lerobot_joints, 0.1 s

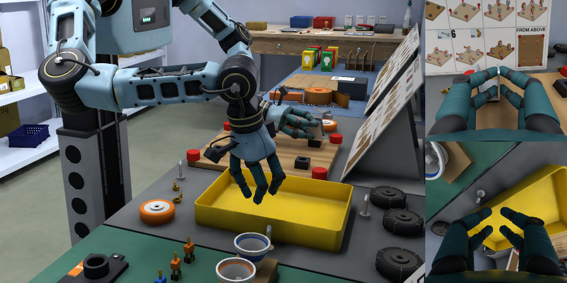R joints 30 49 -26 85 63 -86 -132, 519 -349 946, 14 19 -97, -82 57 -1, 13, tips 18 -14 131, 19 15 131, -19 14 131, -19 -14 131. L joints 37 43 -91 101 -45 -63 -160, 527 148 913, 97 -6 -24, -7 -100 -3, 0, tips 19 10 128, 19 -3 126, -19 -2 126, -19 11 130. Torso joints 804. Base. Camera 730 -1091 1316, -36 87 -34, 93 38 -1
{"right_j1.pos": 30.4, "right_j2.pos": 49.2, "right_j3.pos": -26.4, "right_j4.pos": 84.9, "right_j5.pos": 63.3, "right_j6.pos": -86.1, "right_j7.pos": -131.9, "right_grip.pos": 11, "right_thumb_x.pos": 18.3, "right_thumb_y.pos": -14.2, "right_thumb_z.pos": 131.0, "right_index_x.pos": 18.6, "right_index_y.pos": 14.5, "right_index_z.pos": 131.1, "right_middle_x.pos": -18.6, "right_middle_y.pos": 13.6, "right_middle_z.pos": 130.8, "right_ring_x.pos": -18.6, "right_ring_y.pos": -13.6, "right_ring_z.pos": 130.9, "left_j1.pos": 37.4, "left_j2.pos": 43.0, "left_j3.pos": -90.8, "left_j4.pos": 100.6, "left_j5.pos": -45.1, "left_j6.pos": -62.7, "left_j7.pos": -159.6, "left_grip.pos": 0, "left_thumb_x.pos": 19.2, "left_thumb_y.pos": 9.7, "left_thumb_z.pos": 128.2, "left_index_x.pos": 18.6, "left_index_y.pos": -3.0, "left_index_z.pos": 126.3, "left_middle_x.pos": -18.6, "left_middle_y.pos": -1.9, "left_middle_z.pos": 125.9, "left_ring_x.pos": -18.6, "left_ring_y.pos": 10.9, "left_ring_z.pos": 129.6, "t1.pos": 803.5, "forward.pos": 0.0, "left.pos": 0.0, "turn_left.pos": 0.0}

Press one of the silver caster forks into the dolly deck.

{"right_j1.pos": 30.4, "right_j2.pos": 49.3, "right_j3.pos": -26.4, "right_j4.pos": 85.0, "right_j5.pos": 63.3, "right_j6.pos": -86.2, "right_j7.pos": -131.8, "right_grip.pos": 11, "right_thumb_x.pos": 18.2, "right_thumb_y.pos": -14.9, "right_thumb_z.pos": 130.9, "right_index_x.pos": 18.6, "right_index_y.pos": 14.7, "right_index_z.pos": 131.1, "right_middle_x.pos": -18.6, "right_middle_y.pos": 14.0, "right_middle_z.pos": 131.0, "right_ring_x.pos": -18.6, "right_ring_y.pos": -14.5, "right_ring_z.pos": 131.0, "left_j1.pos": 37.4, "left_j2.pos": 43.9, "left_j3.pos": -90.8, "left_j4.pos": 102.5, "left_j5.pos": -44.4, "left_j6.pos": -63.1, "left_j7.pos": -160.4, "left_grip.pos": 0, "left_thumb_x.pos": 19.2, "left_thumb_y.pos": 9.3, "left_thumb_z.pos": 128.0, "left_index_x.pos": 18.6, "left_index_y.pos": -3.3, "left_index_z.pos": 127.1, "left_middle_x.pos": -18.6, "left_middle_y.pos": -2.2, "left_middle_z.pos": 126.8, "left_ring_x.pos": -18.6, "left_ring_y.pos": 10.0, "left_ring_z.pos": 128.9, "t1.pos": 802.9, "forward.pos": -0.1, "left.pos": 0.0, "turn_left.pos": 0.0}
